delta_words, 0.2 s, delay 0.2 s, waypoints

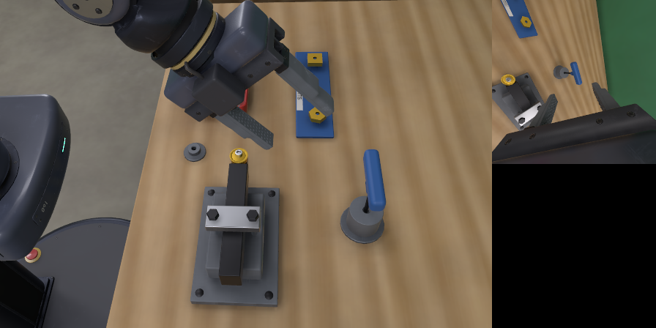R 26 349 298, 67 74 -10, 74 -67 -2, 70. Base. Camera 559, -5 82 57, 100 6 0

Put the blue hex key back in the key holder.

done
